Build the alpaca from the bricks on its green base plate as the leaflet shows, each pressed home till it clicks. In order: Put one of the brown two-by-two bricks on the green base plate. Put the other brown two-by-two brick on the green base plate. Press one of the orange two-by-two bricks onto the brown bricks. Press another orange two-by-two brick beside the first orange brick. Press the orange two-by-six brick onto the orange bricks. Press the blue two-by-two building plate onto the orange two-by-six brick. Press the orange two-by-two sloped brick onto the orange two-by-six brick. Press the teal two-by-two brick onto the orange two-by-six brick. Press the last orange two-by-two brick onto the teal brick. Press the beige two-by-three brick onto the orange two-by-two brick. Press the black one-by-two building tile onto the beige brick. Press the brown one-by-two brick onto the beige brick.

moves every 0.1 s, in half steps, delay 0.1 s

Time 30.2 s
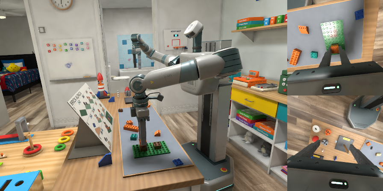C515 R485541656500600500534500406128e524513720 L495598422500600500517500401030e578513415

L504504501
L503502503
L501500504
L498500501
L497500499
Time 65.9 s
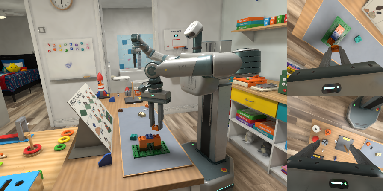C515 R485541656500600500534500406128e524513720 L512586432500600500421500561030e594514411

L498498469500582500500
L498502475498574501500
L500506481500562500500
L501510489500548500500
L503512495501530502500
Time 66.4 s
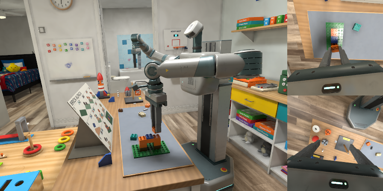C515 R485541656500600500534500406128e524513720 L511586426500600500470500595030e595515410

L502510499
L502506499
L500502500500500500500
hold
hold
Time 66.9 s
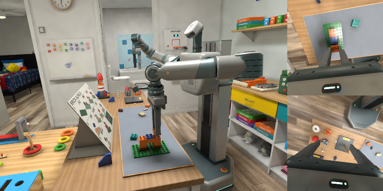C515 R485541656500600500534500406128e524513720 L511588425500600500483500598030e595517410

hold
L502500499
L500504500
L500506500
L500508500
L500506500
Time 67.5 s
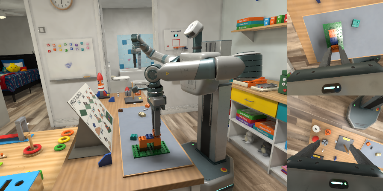C515 R485541656500600500534500406128e524513720 L511588425500600500482500598030e595517410

L499504503
L498502501
L499500498
hold
L503500497
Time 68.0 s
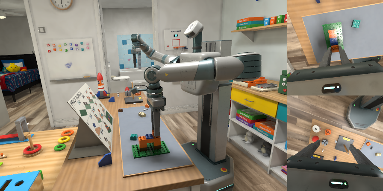C515 R485541656500600500534500406128e524513720 L510590425500600500482500598030e594517410

L506500498e498496501
L506502500e498496501
L505504503e498498501
L503508503e496500501
L503512501
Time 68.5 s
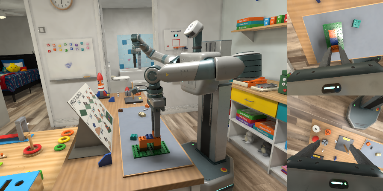C515 R485541656500600500534500406128e524513720 L510590425500600500482500598030e594517410

L503516501
L503518501
hold
L503512501
hold
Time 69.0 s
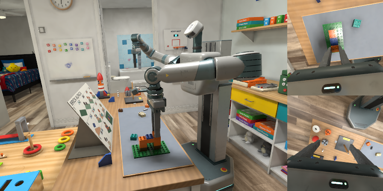C515 R485541656500600500534500406128e524513720 L510591425500600500482500598030e594517410

hold
L503506501
L503500501
hold
L503500501502500499519
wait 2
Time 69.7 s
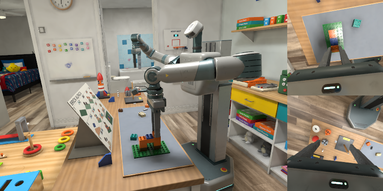C515 R485541656500600500534500406128e524513720 L510591425500600500482500598032e594517410

hold
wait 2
L502476499
L499452503
L484430516498504501500
L465432535500506500500
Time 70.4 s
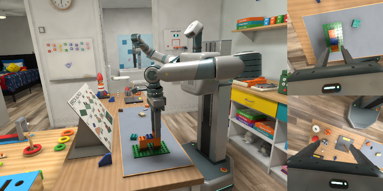C515 R485541656500600500534500406128e524513720 L510588425500600500482500598049e594516410

L437474559500512500500e424474523
L416526577500516500500e399488532
L408566585500522500500
L412576582500524500500
L424570570501524502500
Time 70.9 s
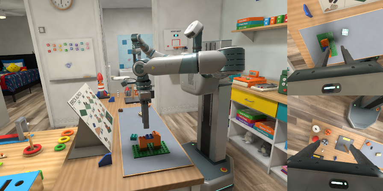C515 R485541656500600500534500406128e524513720 L497585437500600500492500600049e579512415

L441560558501522502500
L458548539501520502500
L473538526501518502500
L487524513
hold
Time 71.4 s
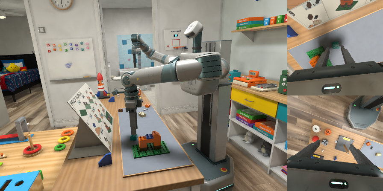C515 R484541656500600500534500406128e524513720 L484598449501600500508500600049e563518421

hold
hold
L502498499
hold
L500506500500502500500
L500522500500506500500
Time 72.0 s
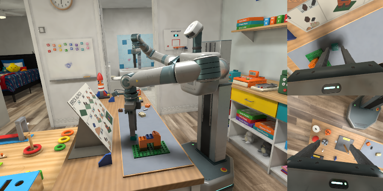C515 R485541656500600500534500406128e524513720 L483600450500600500510500599049e563518421

L500534500500508500500e491514503
L500536500e491514503
L502526499e492510503
L502514499
hold
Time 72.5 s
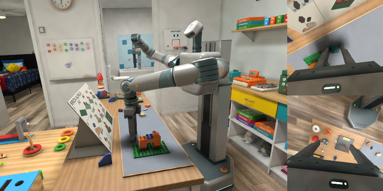C515 R484541656500600500534500406128e524513720 L483606450500600500514500599049e561521422

hold
L502500499
L502500499498500501460
L502500499498500501460
L502498499500500500460
hold
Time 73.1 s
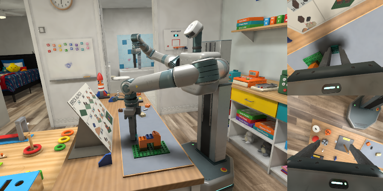C515 R485541656500600500534500406128e524513720 L483607450500600500514500599031e561521422

hold
hold
L503476497500496500500
L507452489500490500500
L517422463500482500500
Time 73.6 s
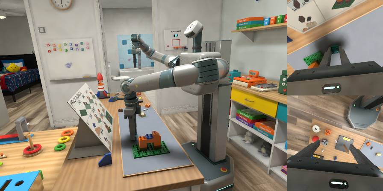C515 R484541656500600500534500406128e524513720 L483605449500600500513500599030e562521422

L529410435500478500500e547462482
L541414408500474500500e559466476
L547426394500472500500e561476475
L547448396500472500500e558488477
L541468408500474500500e547494482
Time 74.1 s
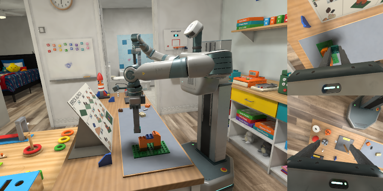C515 R485541656500600500534500406128e524513720 L490588433500600500495500600030e572514417

L530494437500480500500
L517512463497486499500
L508514485
L503508495
hold
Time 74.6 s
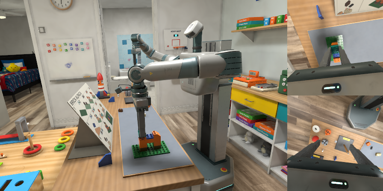C515 R485541656500600500534500406128e524513720 L494588422500600500483500599030e579514415

hold
L502502499
L502506499
L502508499
L502508499
L503506501501498502500
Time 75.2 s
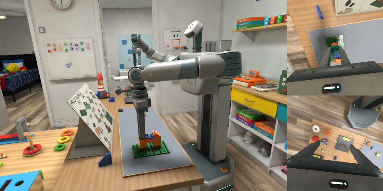C515 R485541656500600500534500406128e524513720 L494589422500600500483500599030e579515415

L503504503
L505502503
L506500500
L503500497
hold
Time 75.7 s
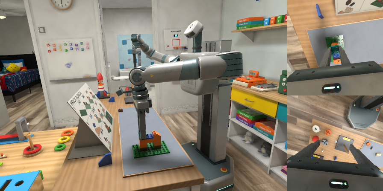C515 R485541656500600500534500406128e524513720 L495590422499600500482500598030e580516414

L499500498
L498500501
L498504501
L501508502
L503512501
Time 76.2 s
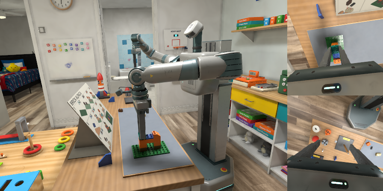C515 R485541656500600500534500406128e524513720 L495590422500600500482500598030e579516414

L503516501
L503518501
hold
hold
L503506501
L503502501
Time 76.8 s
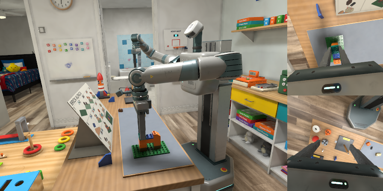C515 R485541656500600500534500406128e524513720 L495591422500600499482500598030e579516414

L503500501
L503500501502500499519
hold
hold
hold
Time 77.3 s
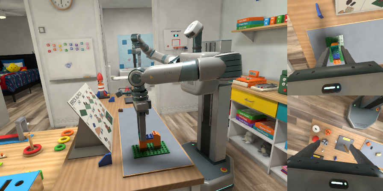C515 R484541656500600500534500406128e524513720 L494591422500600500482500598049e579516414

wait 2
L502476499
L503454503
L502426518500502500500e496466508
L506418542500504500500e495458510
L507438584500508500500e489462512
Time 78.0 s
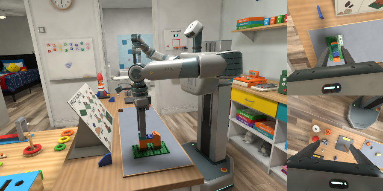C515 R485541656500600500534500406128e524513720 L495585423500600500482500598049e580514414

L512472623500510500500e481476513
L512504648500512500500e469488515
L512518656500514500500e460492518
L513522658500516500500e447492524
L513524658502518499500e438494529
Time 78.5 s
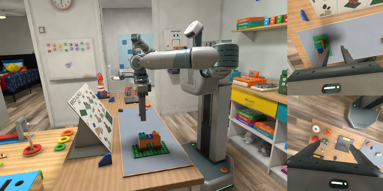C515 R485541656500600500534500406128e524513720 L496579448499600499490501599049e576508417

L513522658502518499500e428492537
L513522658502518499500e418492546
L513522658502520499500e414492552
L513524658502520499500e408494560
L512524656502520499500e403496570
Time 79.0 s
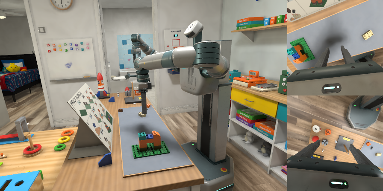C515 R485541656500600500534500406128e524513720 L498584482500600499503501600049e561505425

L512524656502520499500e402494579
L512522656502522499500
L512522656503522501500
L514522656503522501500e405504606
L514522656503520501500e408506615
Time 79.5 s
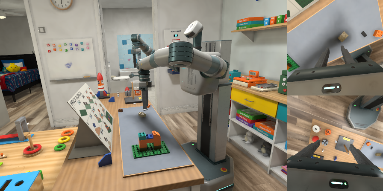C515 R484541656500600500534500406128e524513720 L500589516500600499519501598049e539504443

L512520656502520499500e412506622
L512522654502518499500e419512628
L512522648502518499500
L512522635503516501500
L512518616503516501500
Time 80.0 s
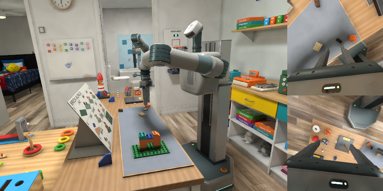C515 R484541656500600500534500406128e524513720 L502594550500600499533501594049e520505470

L508518594503514501500
L508520569501514502500
L504520545501512502500e484512547
L504514524
hold
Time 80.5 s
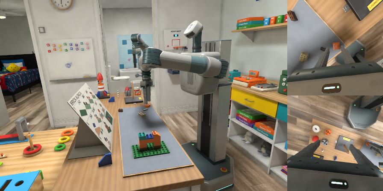C515 R484541656500600500534500406128e523513720 L504599570500600499543501590049e513509488

hold
hold
hold
hold
hold
L503498497
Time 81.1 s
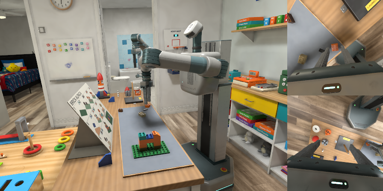C515 R484541656500600500534500406128e523513720 L504600571500600500545500590049e512509490

hold
hold
hold
hold
L502514499500502500500
L500530500500504500500
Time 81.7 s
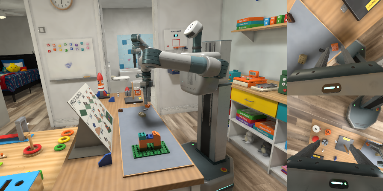C515 R484541656500600500534500406128e523513720 L504600571500600500545500590049e512509489

L500538500
L501532497
L501520497
hold
hold
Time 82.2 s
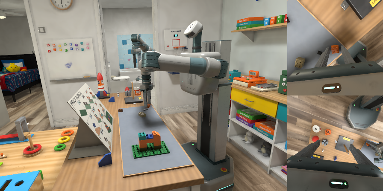C515 R484541656500600500534500406128e523513720 L503606571500600500546500589049e511514490

hold
L502500499500500500460
L502500499500500500460
L502498499500500500465
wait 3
L503476495500498500500
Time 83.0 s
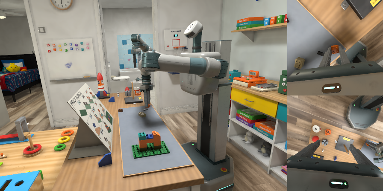C515 R484541656500600500534500406128e523513720 L503607571500600500546500589030e511514490

L501452485500494500500
L499430454500490500500
L497424417500488500500e536450418
L495438377500486500500e551458382
L492456351500484500500e562474365
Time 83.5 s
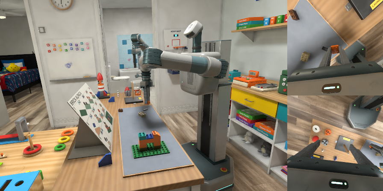C515 R484541656500600500534500406128e523513720 L503597565500600500542500591030e514508483

L494474337499484498500e571488360
L493480334499482498500e581494363
L491482334500480500500e588498372
L493482334498480501500e594502378
L493482334498480501500e597506387
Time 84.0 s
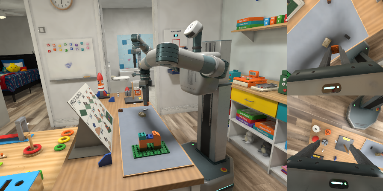C515 R484541656500600500534500406128e524513720 L501590531500600501530499595030e531504453

L493482334497478499500e597508400
L491482334498478501500e599510410
L490482332498478501500e598508421
L493482334498478501500
L493482334498478501500
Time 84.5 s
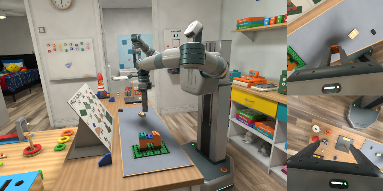C515 R485541656500600500534500406128e524513720 L499587495500600501514500599030e553506430

L493484334498478501500e580516450
L490484332498480501500e575512458
L490482332498480501500e566512465
L491482334498480501500e554512473
L491484341498482501500e542512480
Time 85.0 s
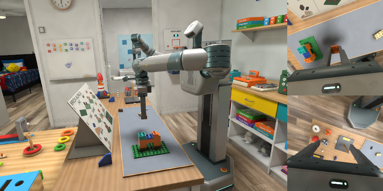C515 R485541656500600500534500406128e524513720 L497583459500600501498499600030e572509419

L492486351498484501500e529510486
L492492370498486501500e520508491
L494498392498486501500
L496510425498488501500
L498516456
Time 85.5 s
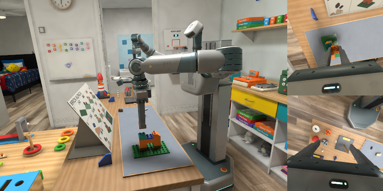C515 R485541656500600500534500406128e524513720 L495581427500600501486499599030e580511415

L499516479498496501500
hold
hold
hold
hold
hold
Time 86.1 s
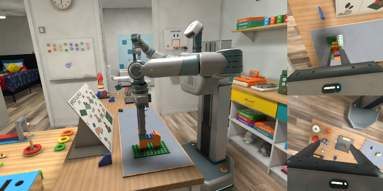C515 R485541656500600500534500406128e524513720 L495584422500600500482500598030e580513415

L501498504
hold
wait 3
L502502499
L501506497
L501508497
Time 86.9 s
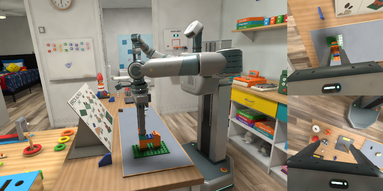C515 R485541656500600500534500406128e524513720 L494584422500600500482500598030e580513415

L500506500
L501502504
hold
L503500503
L506500500
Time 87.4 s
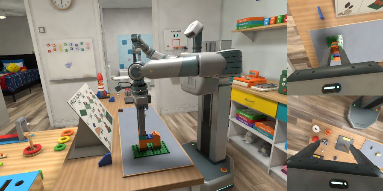C515 R485541656500600500534500406128e524513720 L494585422500600500482500598030e579514415

L506500498
L503500497
L501504497
L499508498
L500514500
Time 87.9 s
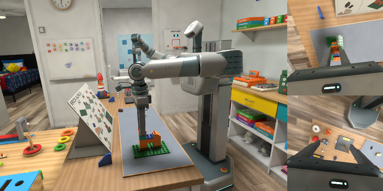C515 R485541656500600500534500406128e524513720 L495585422500600500482500598030e580514414

L500518500
hold
hold
L502506499
L503502501
L503500501
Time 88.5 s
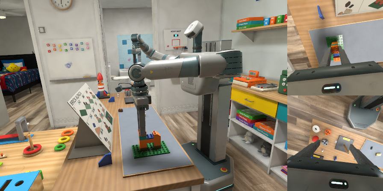C515 R485541656500600500534500406128e523513720 L495586422500600500482500598030e579514415

L503500501500500500519
hold
hold
hold
hold
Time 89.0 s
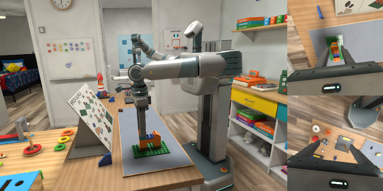C515 R485541656500600500534500406128e524513720 L495586422500600500482500598049e579514414

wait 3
L502498499
hold
hold
L502478499
L503456501
L501428516500494500500e494468508
L503422539500486500500e491460511
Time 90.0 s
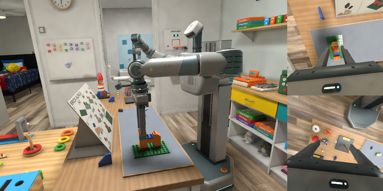C515 R485541656500600500534500406128e524513720 L495583422500600500482500598049e580513415

L501446580500474500500e484464514
L503484617500460500500e477478514
L503518640500448500500e466484518
L501532649502438499500e454488522
L501538649502432499500e446488527
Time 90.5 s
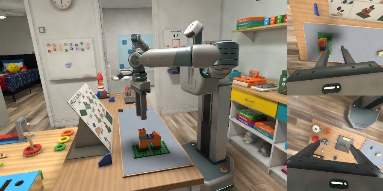C515 R485541656500600500534500406128e524513720 L495576443500600499457501590049e577507417

L502538651502426499500e437490532
L502540651502422499500e430488538
L501538649503418501500e426488544
L501540649503416501500e420486552
L503538649503416501500e413486563
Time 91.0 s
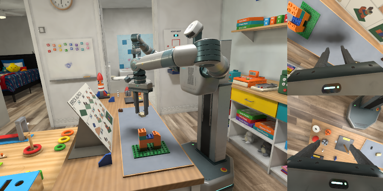C515 R485541656500600500534500406128e524513720 L494584472500600499419500558049e563504424

L503538649502416499500
L503538647502418499500
L503536640502420499500
L503534628503424501500e419492584
L503530609501428502500e429496579
